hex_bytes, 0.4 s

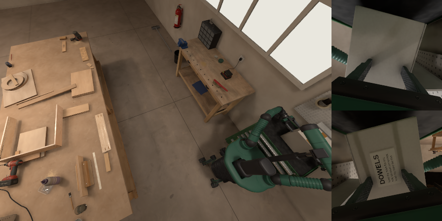R 1593 1264 193, -36 6 93, -89 26 -36, 80. L 1500 1264 436, 39 6 -92, 90 -25 36, 80. Base. Camera 1493, 3 89 45, 100 -4 0

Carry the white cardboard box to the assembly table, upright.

7647B67F58207EF4A245D7688287FF7AC800B5D45D800800800
